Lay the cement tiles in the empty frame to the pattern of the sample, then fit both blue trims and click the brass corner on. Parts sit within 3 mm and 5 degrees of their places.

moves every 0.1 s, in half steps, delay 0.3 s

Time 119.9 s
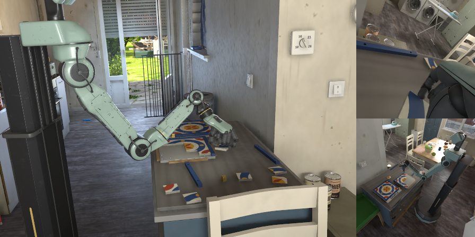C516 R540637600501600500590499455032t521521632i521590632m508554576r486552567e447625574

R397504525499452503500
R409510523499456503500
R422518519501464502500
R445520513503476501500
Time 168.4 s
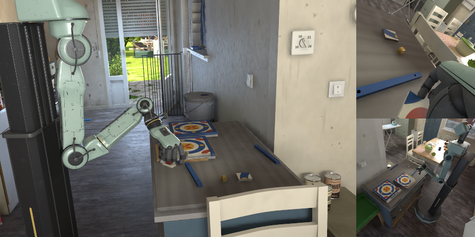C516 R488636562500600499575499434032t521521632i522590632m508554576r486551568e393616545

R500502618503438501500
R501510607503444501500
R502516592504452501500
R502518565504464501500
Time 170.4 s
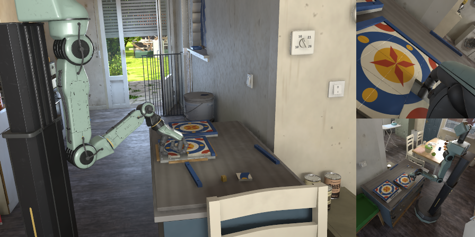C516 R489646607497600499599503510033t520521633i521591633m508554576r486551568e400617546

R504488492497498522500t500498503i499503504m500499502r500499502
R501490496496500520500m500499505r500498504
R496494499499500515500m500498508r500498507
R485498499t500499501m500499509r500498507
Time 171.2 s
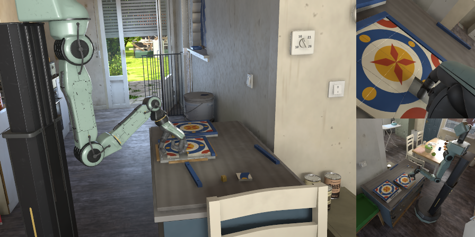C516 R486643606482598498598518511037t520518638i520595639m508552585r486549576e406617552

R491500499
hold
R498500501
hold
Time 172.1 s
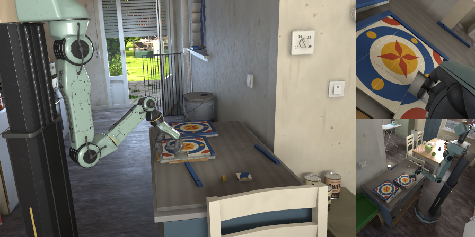C516 R482643606482598498598518511037t520517638i520595639m508553588r486548578e403617549

R543482465501502485500m500500501r500500501
R566494449501502485500
R584500435501502485500
R595502430501504485500
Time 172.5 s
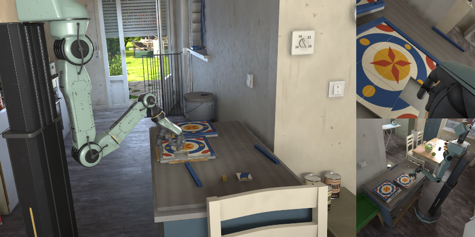C516 R485637604487599498599513511037t520517638i520595639m508553589r486548579e404617550

R600500426501504489500
R602500425500504494500
R604500425499504496500
R604500425
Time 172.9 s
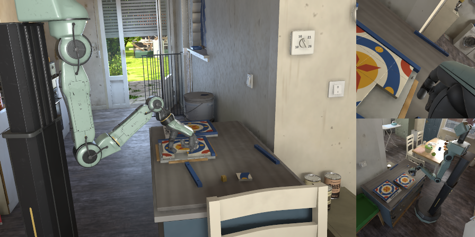C516 R503637591497600500600503509037t520517638i520595639m508553589r486548579e405617551

R604500425499504498500
R604500425
R603498427499504498500
R601500428
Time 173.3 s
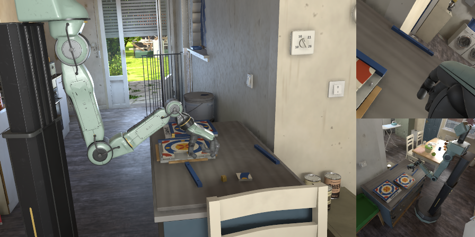C516 R525637575499600500600501507037t520517638i520595639m508553589r486548579e420616553

R592510435
R580518443497504499500
R556520459
R534516476
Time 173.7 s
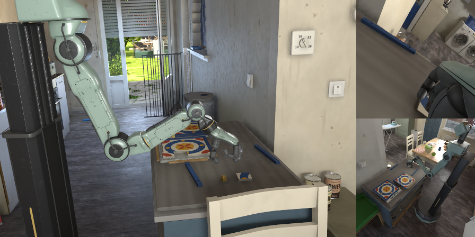C516 R548637558499600500600501504037t520517638i520595639m508553589r486548579e438611551

R516508491
hold
hold
hold
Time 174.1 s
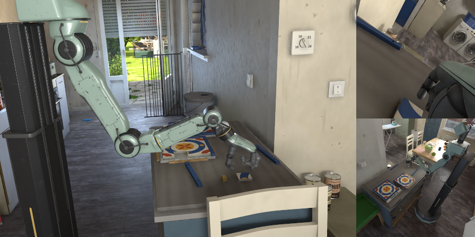C516 R561641549499600500600501503037t520517638i520595639m508553589r486548579e449607548

R500522500501500497500
R498540501
R498538501499500498500
R500526500t500502497i500498497
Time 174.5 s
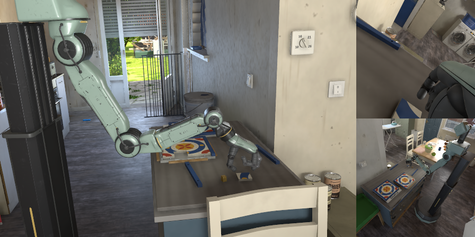C516 R561641549499600499600501503037t520517638i520595639m508553589r486548579e449607548

R500518500t502505491i502495492
R500516500t502508492i502492493
R500512500t501508496i501496498
R500506500t499501503i500499502
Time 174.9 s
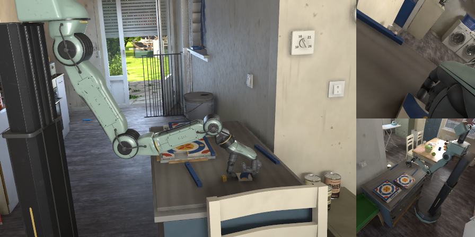C516 R561648549501600500600499503037t520518637i520594638m508553589r486548579e446608548

R500506500t499503503i500495501m500500497r500500497
Rt499505502i501493500m500500496r500500496
hold
Rt499507498i501492497m500500496r500500497
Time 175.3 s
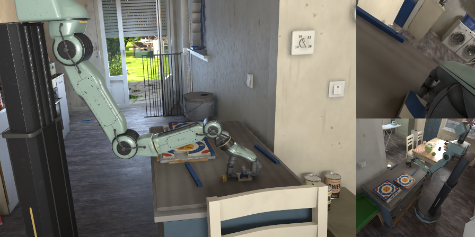C516 R561650549501600500600499503031t522522631i521592633m508553589r486548579e446608548

Ri501493497m500500496r500500497
Rm500500496r500500497
R499506498m500500496r500501497
R499490498m500500496r500501497
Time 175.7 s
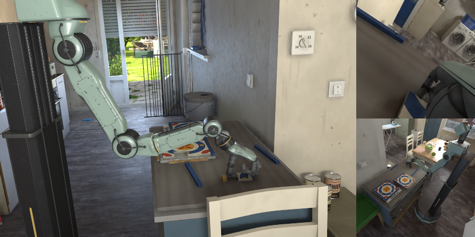C516 R561650549501600500600499503031t522522633i521590634m508553585r486548575e446608548

R498474501500498500500
R492456507500492500500t501507500m500501497r500501497
R480450517500484500500
R462452531500472500500
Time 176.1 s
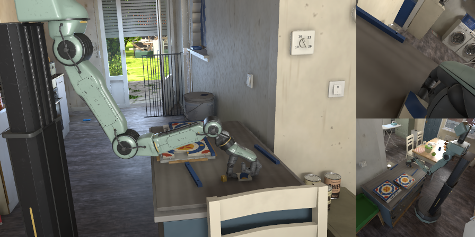C516 R561649549501600500600499503031t521521632i521590632m508553579r486549571e446608548

R443460546501460502500r500502499
R430476558501448502500
R422492565501440502500
R417500569501438504500
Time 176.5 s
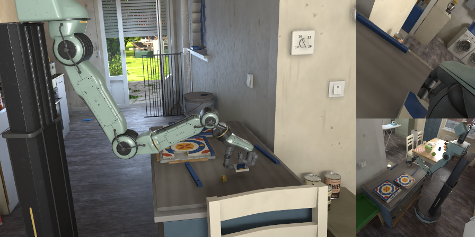C516 R556640552501600499599499515032t521521633i522590632m508554576r486550568e445609548

R415500569501438504500
R418500571501436502500
R418502571501436502500
R417500569501438502500
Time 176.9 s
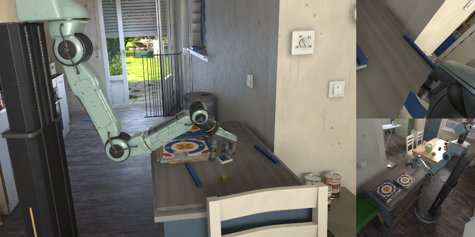C516 R540636566501600499584500554032t521521633i522590632m508554576r486552567e437611549

R417502569501438504500
R417500569501438504500
R417502569501438504500
R425510562501444504500
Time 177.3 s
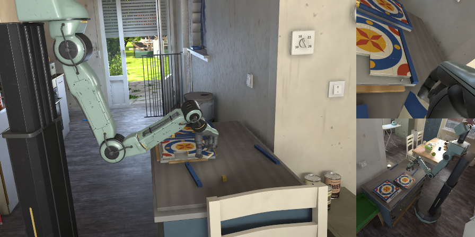C516 R522636581502600499550500586032t521521633i522590632m508554576r486552567e432613551

R437518554501452502500
R453518538503466501500
R472516524503478503500
R487510511501490502500
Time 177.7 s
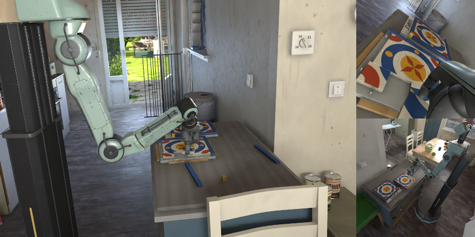C516 R505637595501600499508501600032t521521633i522590632m508554576r486552567e429614554

hold
R500500500501500502500
hold
hold
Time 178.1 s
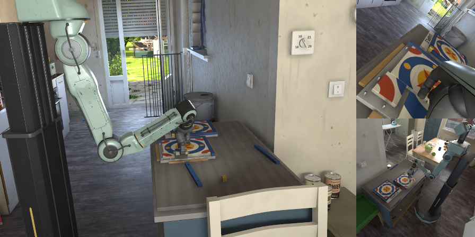C516 R498641601501600500489501599032t521521633i522590632m508554576r486552567e427614555

R500514500504500499500
R500528500506502500500
R500528500
R502520499
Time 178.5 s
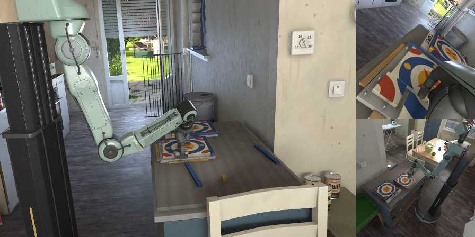C516 R498641601500600500489500599032t521521633i522590632m508554576r486552567e428614555

R504510499
R504504501t500505498i500495499
R504498501t500502500i500498500
R502496499t500500501i500500501
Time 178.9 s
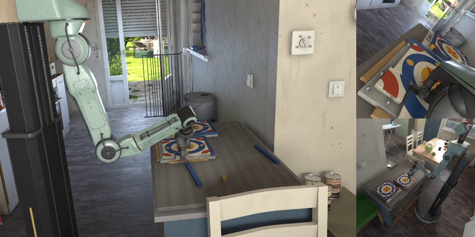C516 R498646601500600503490497599032t521521633i522590632m508554576r486552567e426615554

R500492500t500499502i500501501
R500490500502500499500t498500502i499501502
R497488499511498501500t499499503i499501503
R494488496520498502500t499498503i499502505m500499504r500498503
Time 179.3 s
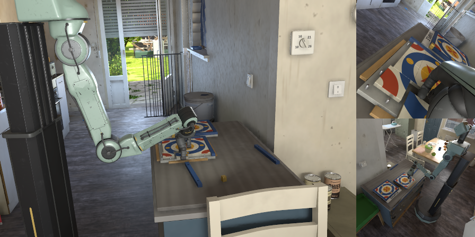C516 R499646601500600502490498599033t521520633i521591633m508554576r486552567e426614555

R494492500518500503500i499502503m500499508r500497507
R496496508513500502500m500498509r500497508
R498498520t500499500m500500507r500499507
R500500527t499499500i500501500m500500505r500500505
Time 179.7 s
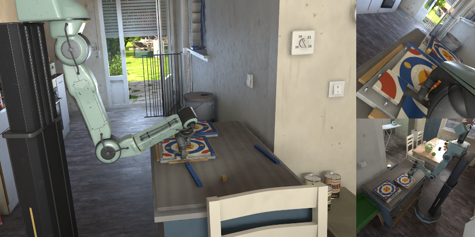C516 R498644601500599510489490599035t520519637i520593637m508553577r486552568e425615554

R498502528t500499500
R497504524r500500501
R497504518t500501500
R499502511t500501500
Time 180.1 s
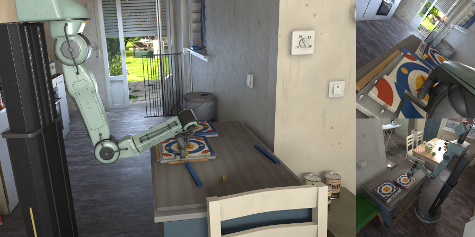C516 R497643605499599516489484598037t520517637i520594638m508552587r486549578e425615554

hold
hold
hold
R499488498
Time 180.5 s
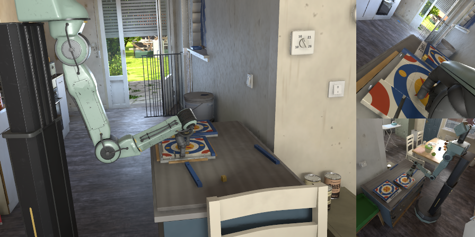C516 R497644609499599516489484598038t520517638i520595638m508552589r486549579e425615554

R492476496t500502500
R452474501503500501500t500501500
R406480507504500501500r500500501
R382492511506500500500m500500501
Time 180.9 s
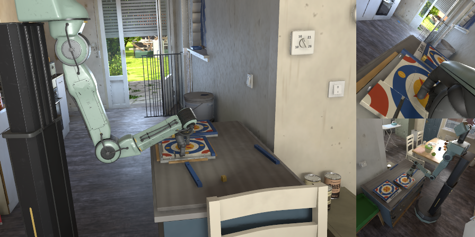C516 R497642609499599516489484598037t520517638i520595638m508552589r486549579e425615554

R388504511507500502500
R432516505
R480522502
R503520501
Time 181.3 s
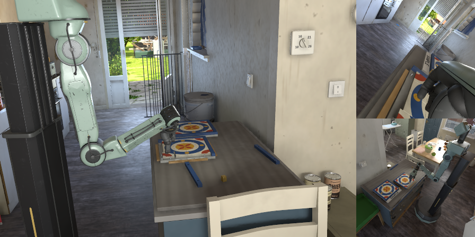C516 R477639611499598519490481598037t520518638i520595638m508552589r486549579e410617552

R506512500
R509506501
R513504502
R513504502
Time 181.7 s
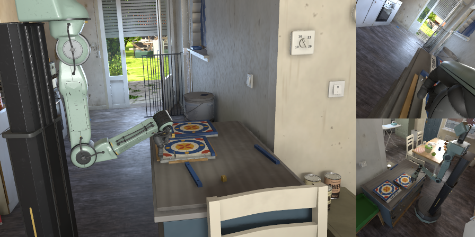C516 R472642611498598520490479597037t520518638i520595638m508552589r486549579e401617550

R511502501t500499500
R506500500
hold
Rt499499500
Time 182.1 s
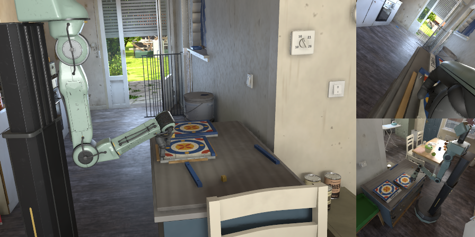C516 R474643612498598520490479597037t520518638i520595638m508552589r486549579e404617550

hold
R500498500t498499500
R497486499
R495474497t499501497i500498497
R500470494493506498500t502505491i502495492
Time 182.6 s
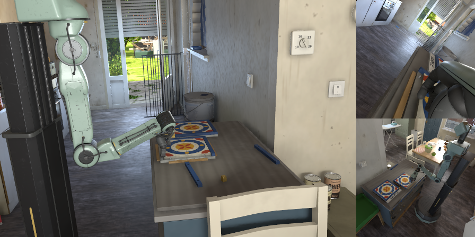C516 R475643612498598520490479597037t521518638i520595638m508552589r486549579e404617550

R510474484485514499500t503509492i502492493
R523484467481530500500t502510495i502491496
R537494450482544502500t501510498i501490499
R546498435482554504500i500495500
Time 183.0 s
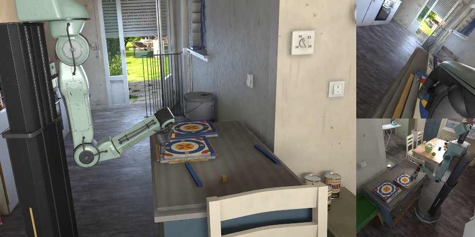C516 R474639611499598518491482598034t520519634i521592635m508552589r486549579e405617550

R552500427482560504500t500504500i500495500
R555500423488562502500t500500501i501496500
R557500421496564499500t500500501
R556500419497564499500t500502500i500498500
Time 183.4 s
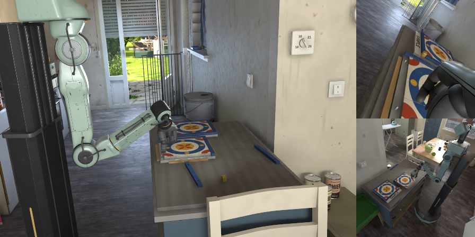C516 R482637600501600505522495597017t522531629i523581631m508552589r486549579e404617550

R554500420497564499500t500504499
R554500420497564499500t500502499i500497499m500500499
R555502422499562498500i500499500m500501500
R551510429499558498500i500499500
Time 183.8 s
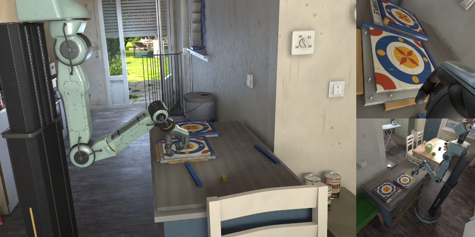C516 R494637582500600500564500577013t522533629i524577631m508552589r486549579e401617550

R543520438497550499500t500501500i500501500m500500501
R530522457497534499500
R517518476497520499500
R509510489497510499500
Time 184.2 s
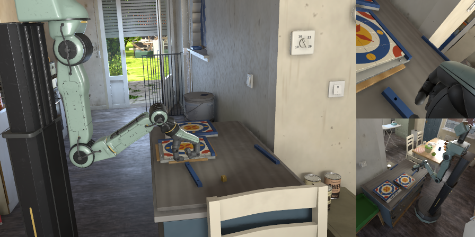C516 R505637566500600501592500540011t522535628i524576631m508553589r486549579e402617551

hold
R500500500
R498500501500500500500
R500502500
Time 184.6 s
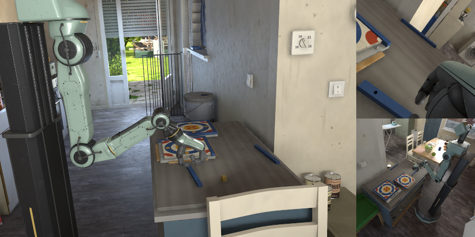C516 R510641559500600500597500522010t522536628i524576630m508552590r486549579e402617551

R500516500
R500530500
R498532501
R498524501t500501500i500499500
R500516500t500505500i500495500
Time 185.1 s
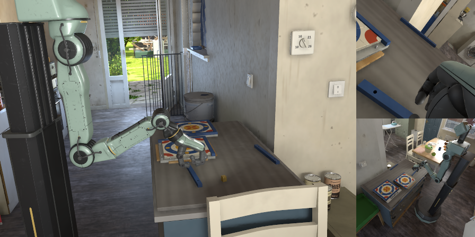C516 R510642559500600500598500522010t522536628i524577630m508552590r486549579e402617551

hold
R500502500i501495500
Ri501495500
Rt500498499i500499499
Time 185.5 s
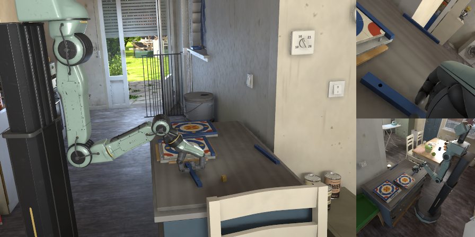C516 R510648559500600500598500522008t522537628i524575630m508552590r486549579e400617551

Rt500500498i500497498m500500498r500500498
Rt501504497i501496497m500499496r500500496
Ri501496498
Rt501506498i501494498m500500496r500500497
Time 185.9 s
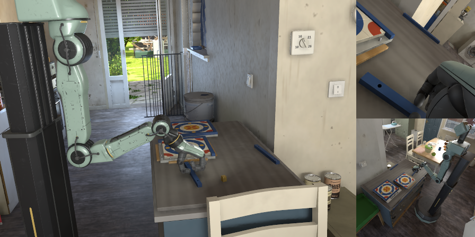C516 R510648559500600500598500522004t522539628i524571630m508552590r486549579e399617551

Rm500500496r500500497
Rm500500496r500500497
Rm500500496r500501497
R500498500m500500496r500501497
